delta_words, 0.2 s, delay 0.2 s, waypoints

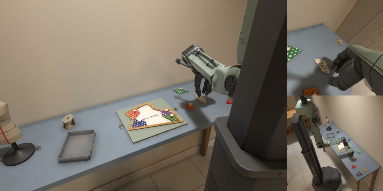R 288 475 809, -1 100 -1, 87 1 50, 22, tips 19 36 149, 31 77 150, 8 77 150, -13 48 79. Base. Camera 552, -2 51 86, 100 5 0

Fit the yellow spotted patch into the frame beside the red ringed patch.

R right 103 away 64 cw 1 close 1t500500500i500500500m500500500r500500500
